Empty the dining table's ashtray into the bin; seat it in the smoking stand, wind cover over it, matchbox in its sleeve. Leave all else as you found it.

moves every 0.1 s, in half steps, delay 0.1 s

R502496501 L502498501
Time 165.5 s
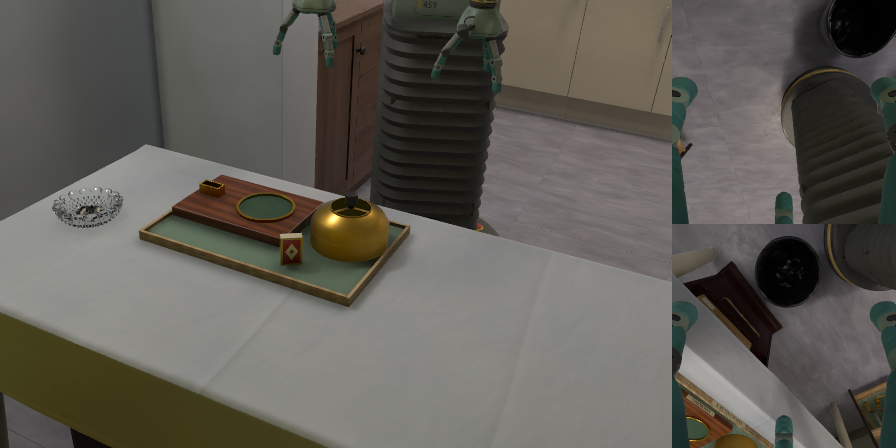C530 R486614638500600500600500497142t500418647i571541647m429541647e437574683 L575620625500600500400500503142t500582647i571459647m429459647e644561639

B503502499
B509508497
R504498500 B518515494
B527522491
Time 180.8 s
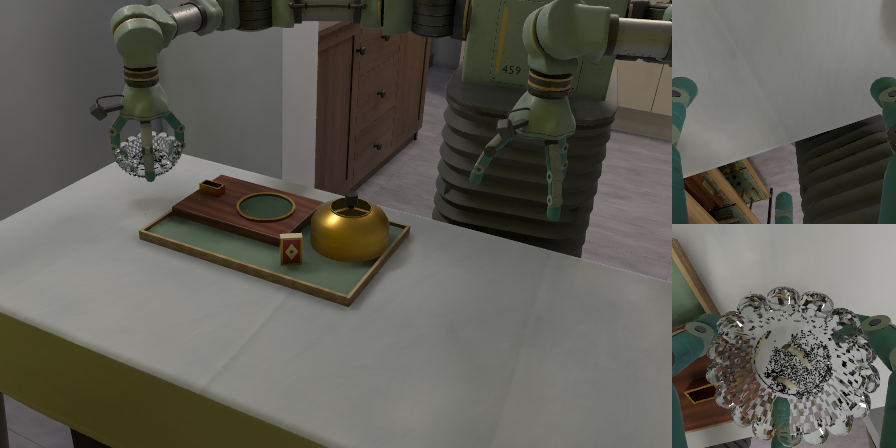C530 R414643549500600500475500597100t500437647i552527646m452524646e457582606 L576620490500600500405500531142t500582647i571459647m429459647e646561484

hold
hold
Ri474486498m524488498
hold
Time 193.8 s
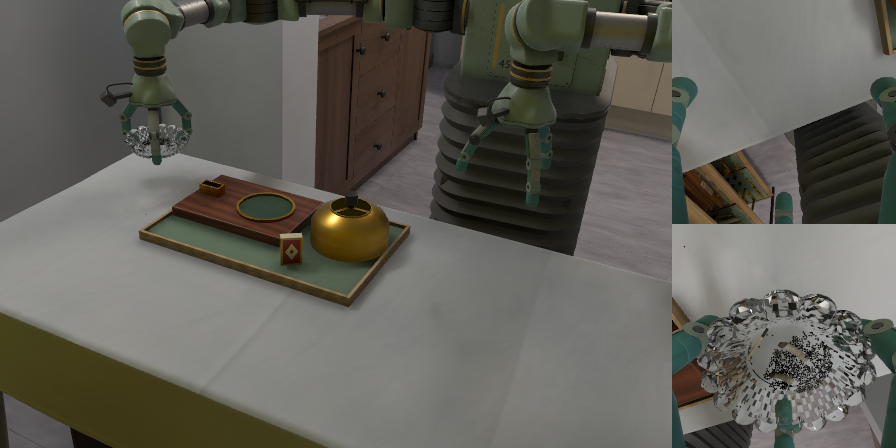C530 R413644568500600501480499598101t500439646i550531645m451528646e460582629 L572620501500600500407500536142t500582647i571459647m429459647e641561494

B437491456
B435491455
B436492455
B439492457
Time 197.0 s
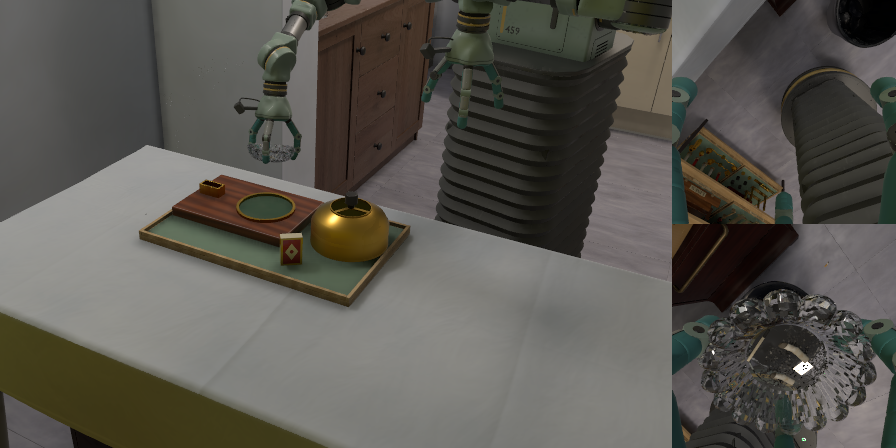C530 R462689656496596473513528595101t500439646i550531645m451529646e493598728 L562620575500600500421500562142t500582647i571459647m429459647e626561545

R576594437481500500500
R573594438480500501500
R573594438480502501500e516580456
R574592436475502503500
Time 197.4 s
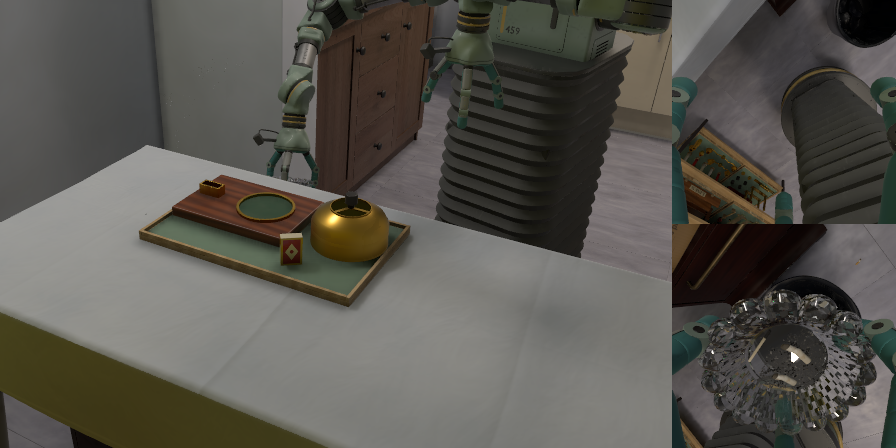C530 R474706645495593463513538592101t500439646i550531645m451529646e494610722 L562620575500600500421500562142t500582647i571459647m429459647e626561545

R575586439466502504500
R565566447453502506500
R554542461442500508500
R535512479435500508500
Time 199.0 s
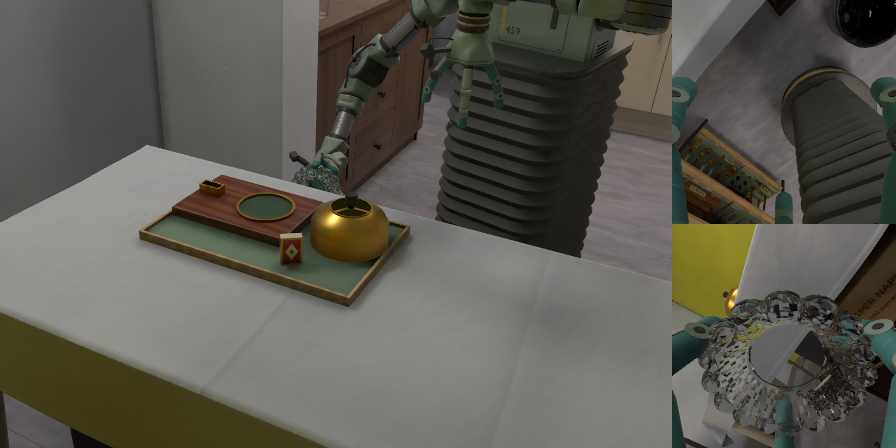C530 R489694631486482403500598482101t500440646i550531645m452529646e523649723 L562620575500600500421500562142t500582647i571459647m429459647e626561545

R505370510431500511500
R505368510431500511500
R505374510434500510500
R505392508444500509500
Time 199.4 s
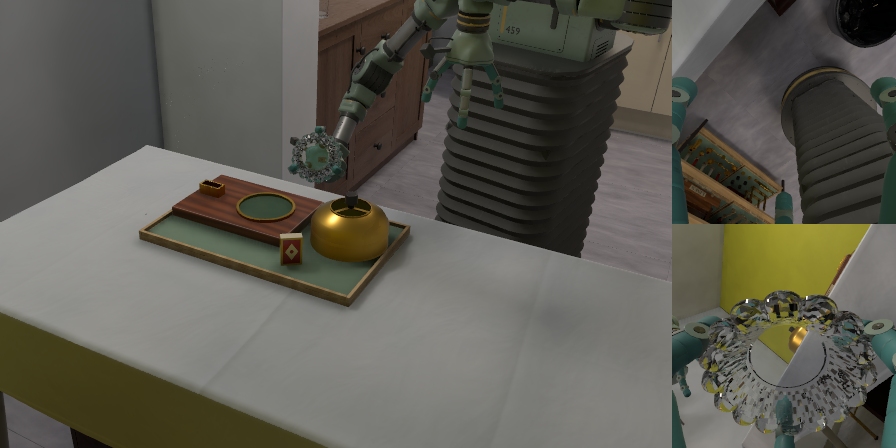C530 R490673634488446417495584446101t500440646i550531645m452529646e526652720 L562620575500600500421500562142t500582647i571459647m429459647e626561545

R506418506458500506500
R504448505473500504500
hold
hold
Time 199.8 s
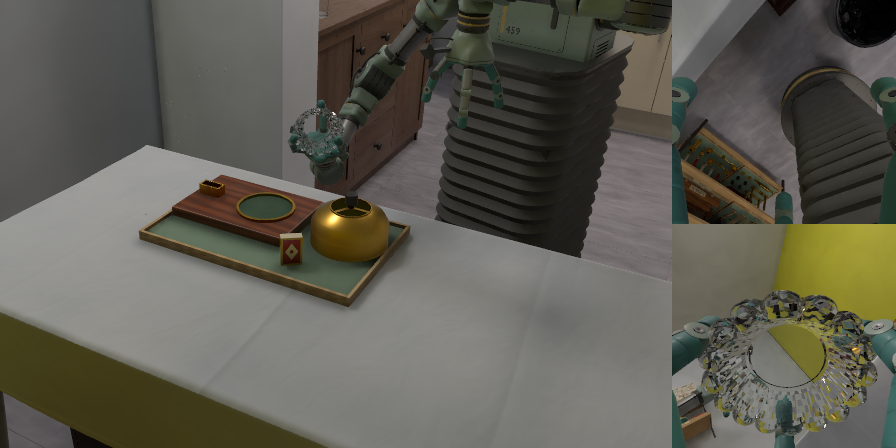C530 R490658635491425435492566425101t500440646i550531645m452529646e527654716 L562620575500600500421500562142t500582647i571459647m429459647e626561545

hold
hold
hold
hold
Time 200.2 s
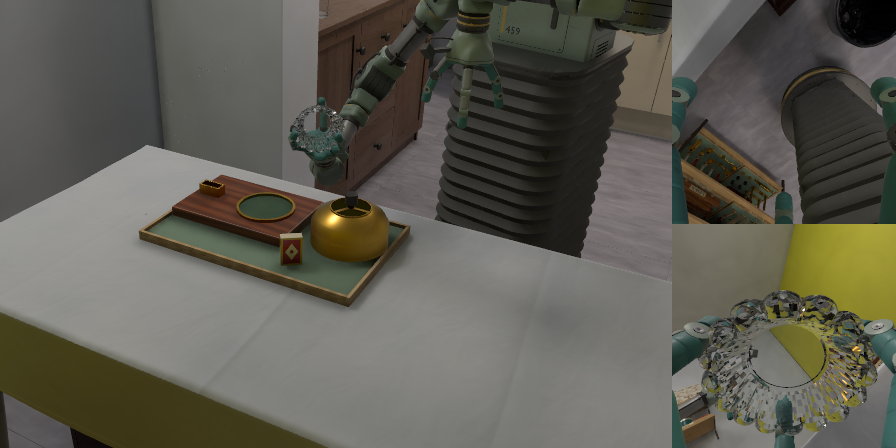C530 R490657636491423436491564424101t500440646i550531645m452529646e527655715 L562620575500600500421500562142t500582647i571459647m429459647e626561545

hold
hold
hold
hold
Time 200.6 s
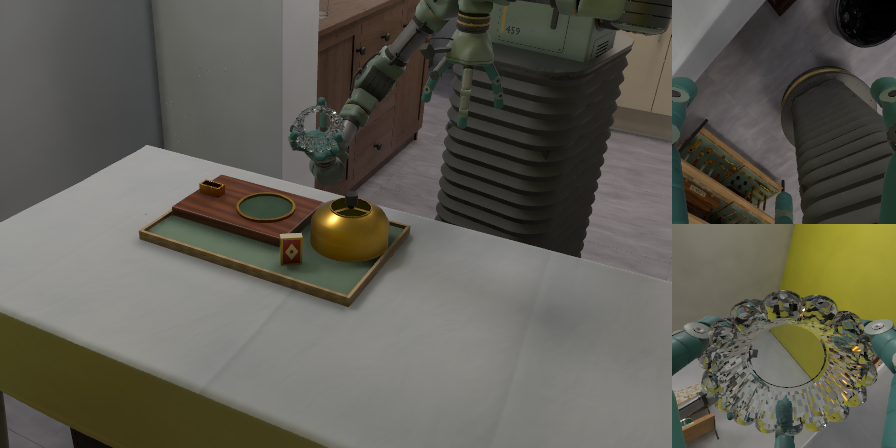C530 R490657636491423436491564424101t500440646i550531645m452529646e527655715 L562620575500600500421500562142t500582647i571459647m429459647e626561545

hold
hold
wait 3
R496488495510496495500
R489482491523492491500
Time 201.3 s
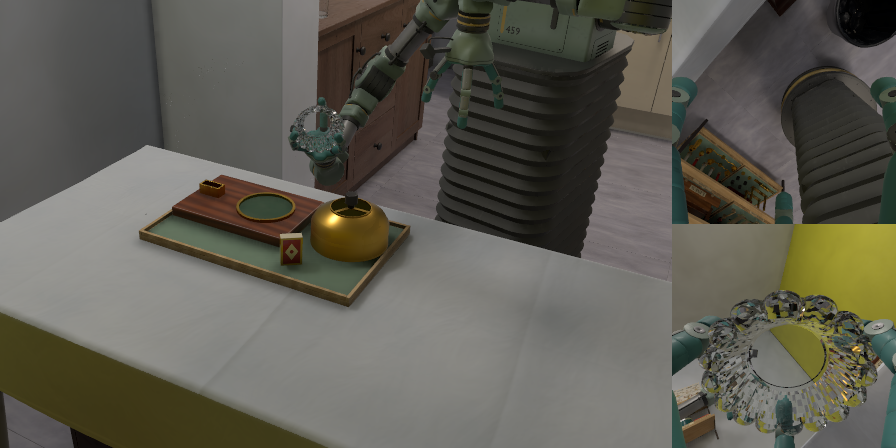C530 R490657636491423436491564424101t500440646i550531645m452529646e527655715 L562620575500600500421500562142t500582647i571459647m429459647e626561545

R479472484542488482500
R472464480556486476500
R470460476567486469500
R470458473574486467500
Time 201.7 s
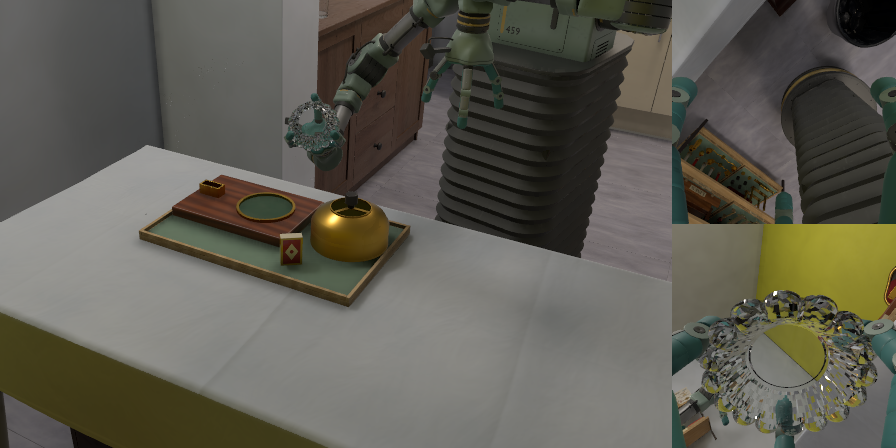C530 R487654633489438422502578437101t500440646i550531645m452529646e520645726 L562620575500600500421500562142t500582647i571459647m429459647e626561545

R471458472575488465500
R469456471576490463500
R469456471574494462500
R471456472571496463500
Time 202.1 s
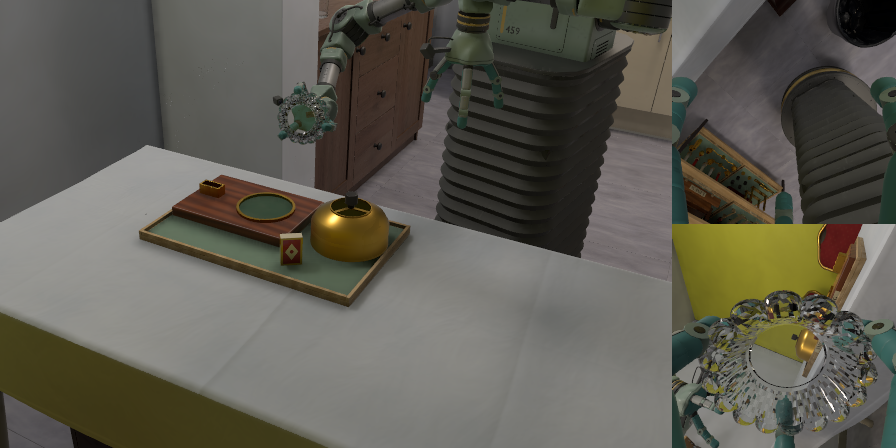C530 R481649627486478404523594475101t500440646i550531645m452529646e507621739 L562620575500600500421500562142t500582647i571459647m429459647e626561545

R478464479558500468500
R484472485543502478500
R489478491532502483500
R490478489528502487500
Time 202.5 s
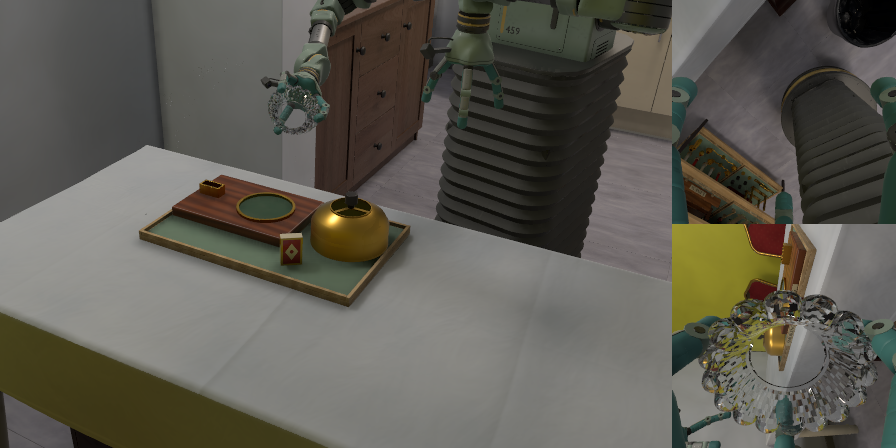C530 R476645623486515402542591508101t500440646i550531645m452529646e501602741 L562620575500600500421500562142t500582647i571459647m429459647e626561545

R490478489528502487500
R491478487526502488500e480462483
R490480489525504487500
R492480490524504489500e481466478 Le499500502
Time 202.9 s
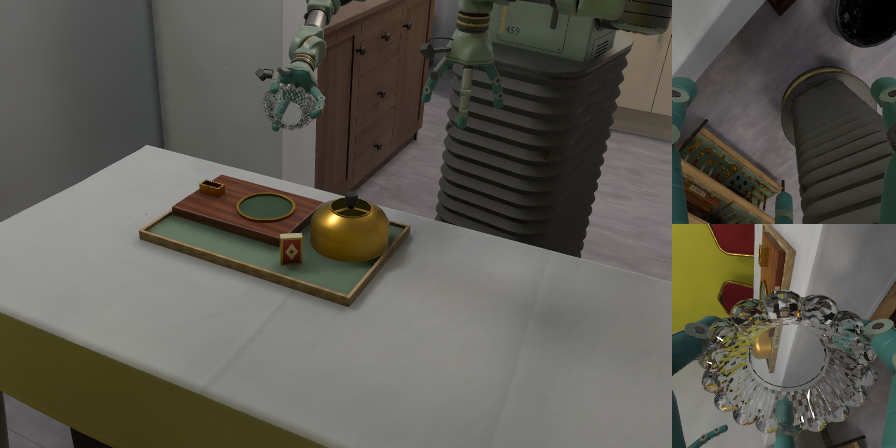C530 R473643621487532406549584522101t500440646i550531645m452529646e498596740 L562620575500600500421500562142t500582647i571459647m429459647e626561545

R492482490524504489500e484478478
R492480490524504489500
R493480488525504487500
R491476485530506486500e482494465
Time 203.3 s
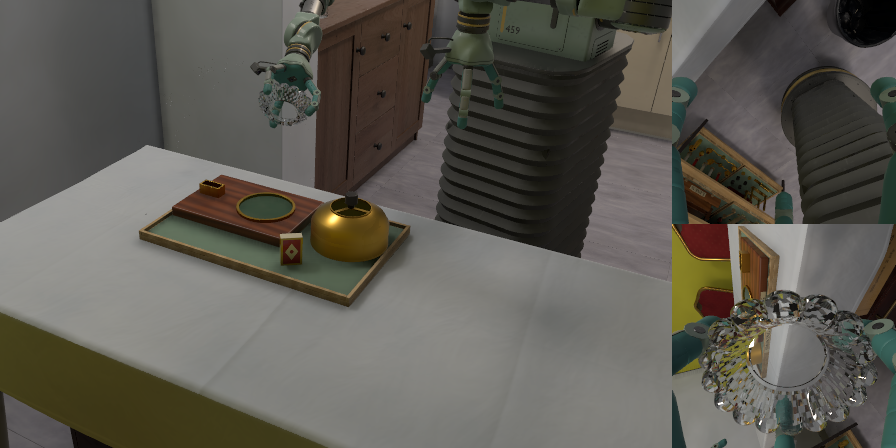C530 R471641620487546412555577532101t500440646i550531645m452529646e496592737 L562620575500600500421500562142t500582647i571459647m429459647e626561545

R484470478543510480500e472492439
R473462471556514476500e461486409
R469458466565518473500
R468456465569520473500
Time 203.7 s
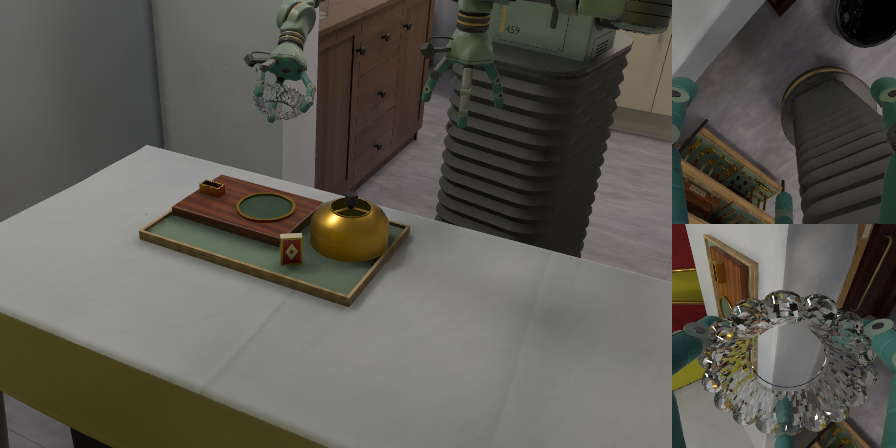C530 R468638617489566425565561545101t500440646i550531645m452529646e492590729 L562620575500600500421500562142t500582647i571459647m429459647e626561545

R468454465573524475500
R468454465573526478500
R469454463574528481500
R471456464572528484500
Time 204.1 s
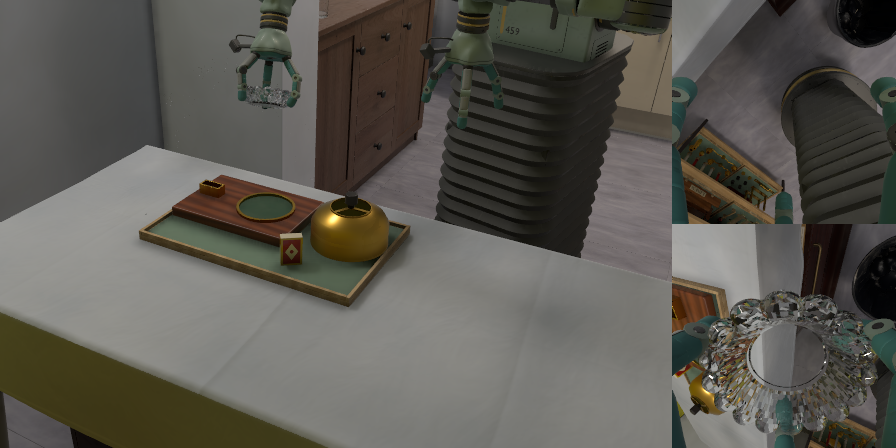C530 R462634612494591459578530555101t500440646i550531645m452529646e485585704 L562620575500600500421500562142t500582647i571459647m429459647e626561545

R476460468561524490500
R482468476547518494500
R491478487528512497500
hold
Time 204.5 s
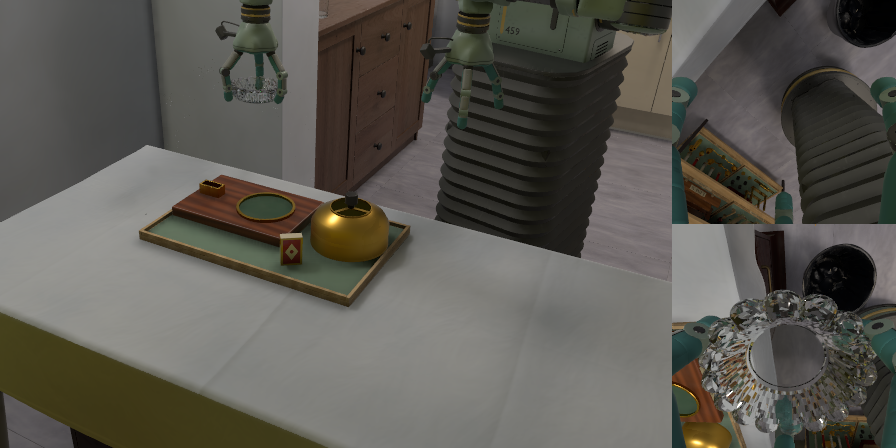C530 R457628607499600494587503549101t500440646i550531645m452529646e487573675 L562620575500600500421500562142t500582647i571459647m429459647e626561545

hold
hold
hold
hold
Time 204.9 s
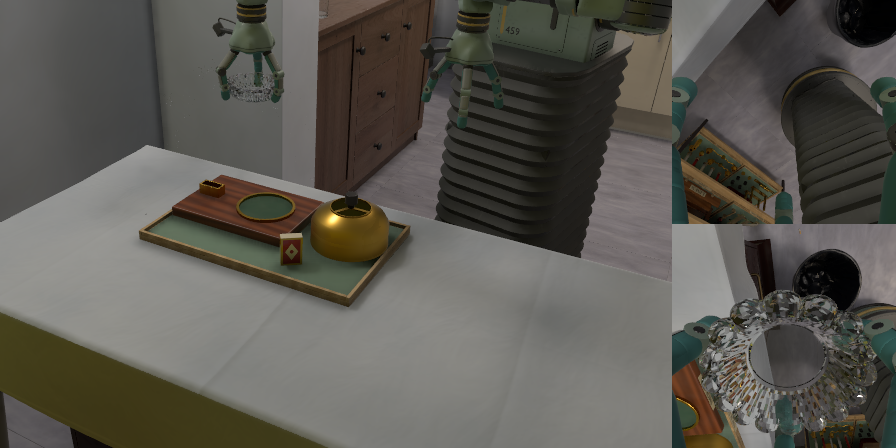C530 R456627607500600500588500547101t500440646i550531645m452529646e488571670 L562620575500600500421500562142t500582647i571459647m429459647e626561545

B502500502
B509501508
B518503516
B527505523
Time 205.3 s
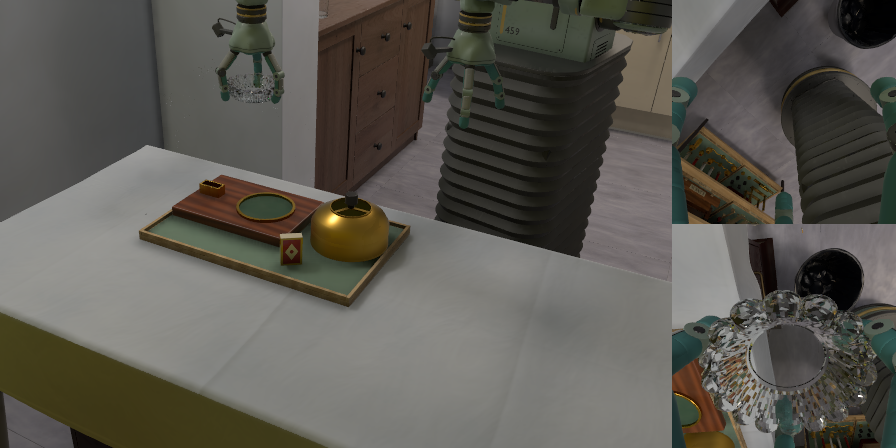C530 R456627603500600500588500548101t500440646i550531645m452529646e487571668 L562619573500600500420500561142t500582647i571459647m429459647e626561544

B535507530
B541508536
B545508540
B548509542
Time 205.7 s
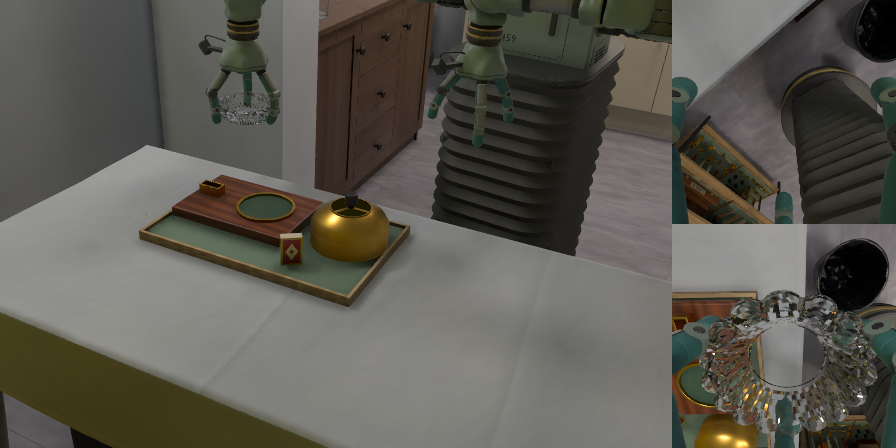C530 R456628572500600501583500556101t500440646i550531645m451529646e482571642 L565620551500600500415500553142t500582647i571459647m429459647e631561531

B550510544
B550510544
B547509542
B544508539
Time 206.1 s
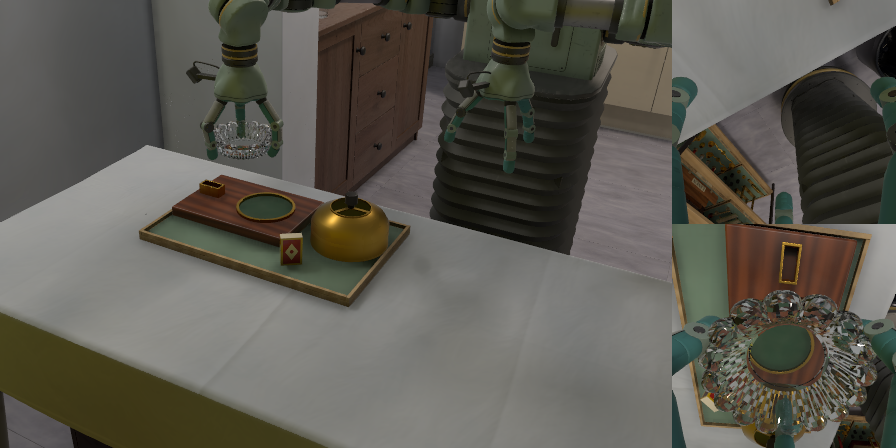C530 R460628531500600500575500567101t500440646i550531645m451529646e477571605 L571620525500600500409500541142t500582647i571459647m429459647e639561514

L504496505 B539507534
B532506528
B524505521
B516503514
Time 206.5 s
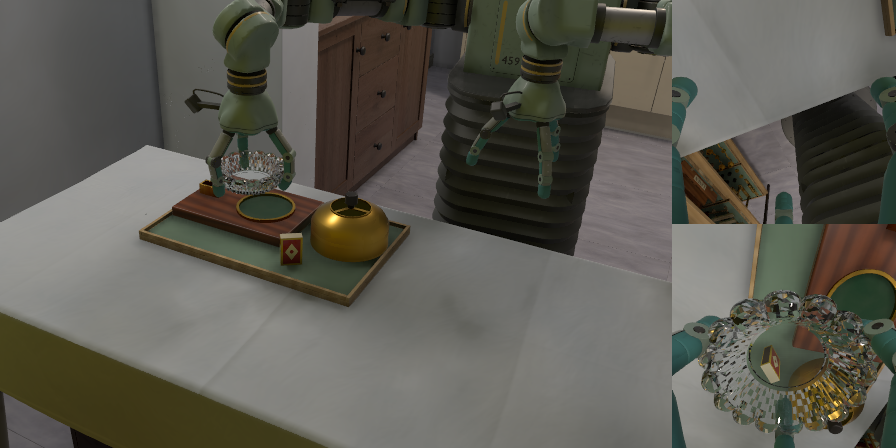C530 R467628504500600501568500573101t500440646i550531645m451529646e476571575 L577620507500600500406500533142t500582647i571459647m429459647e647561501

B507501506
hold
hold
R504500524500496500500 B500500500
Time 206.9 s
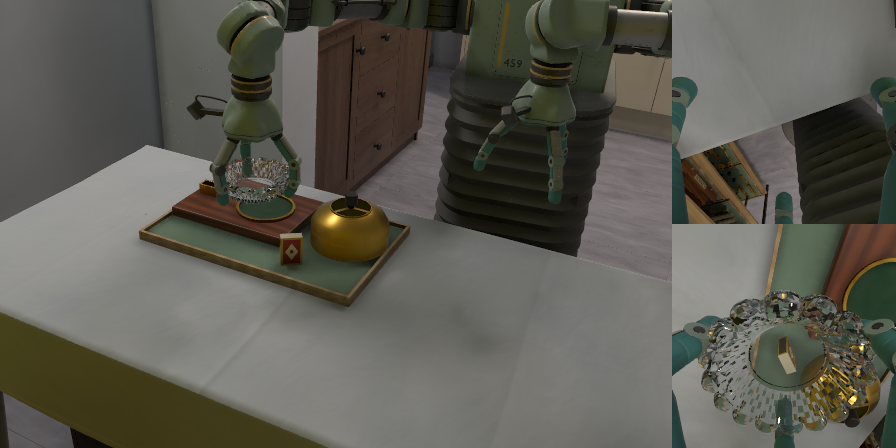C530 R469627497500600500567500575101t500440646i550531645m451529646e476571567 L579620503500600500405500531142t500582647i571459647m429459647e650561498

R505510541500492500500
R505520574500488500500
R503526606500484500500
R504528631498480499500
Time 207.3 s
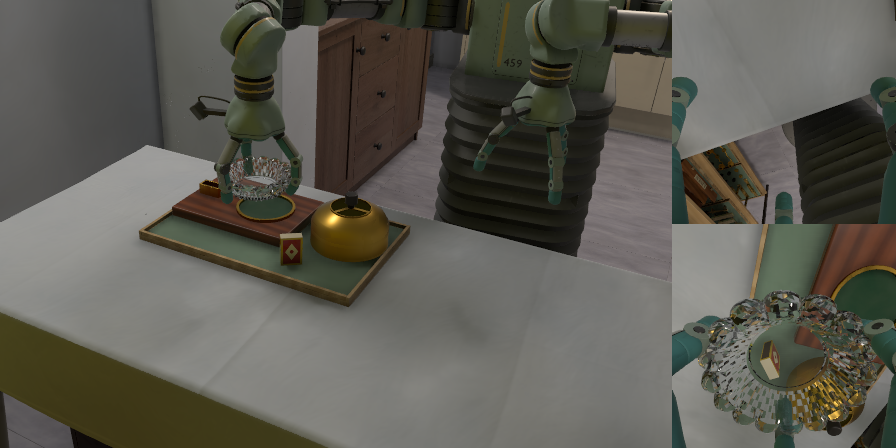C530 R469630504500600500563500578101t500440646i550531645m451529646e473572573 L579620503500600500405500530142t500582647i571459647m429459647e650561498

R505534636498478499500
R505554618500480500500
R505576591500484500500
R505582555
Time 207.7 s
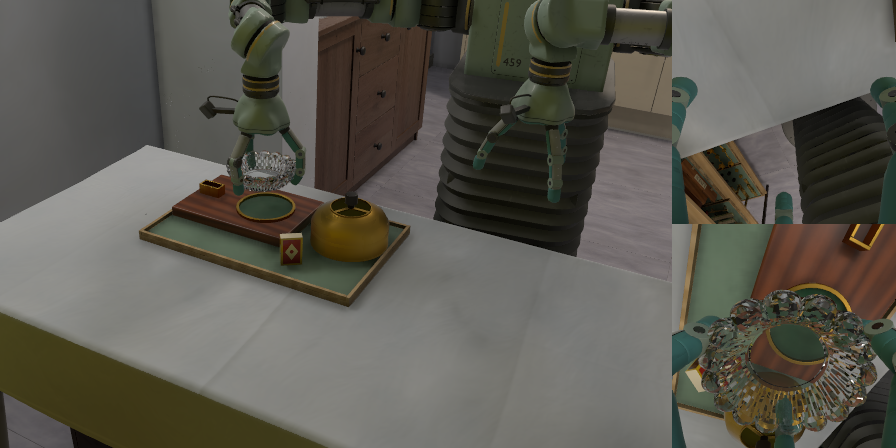C530 R470638525500600499553501585101t500440646i550531645m451529646e463577594 L579620503500600500405500531142t500582647i571459647m429459647e650561498

R503576528
R502556511
R504536505
R503516502
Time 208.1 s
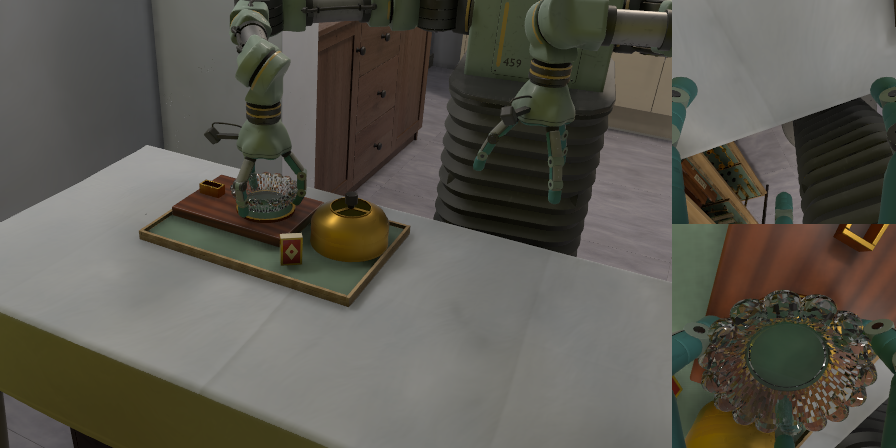C530 R470651530500600499551501586101t500440646i550531645m451529646e462583600 L579620503500600500405500530142t500582647i571459647m429459647e650561498

hold
hold
hold
R502498501t500518500i474484498m525485497
Rt500506501i491495501m509495501
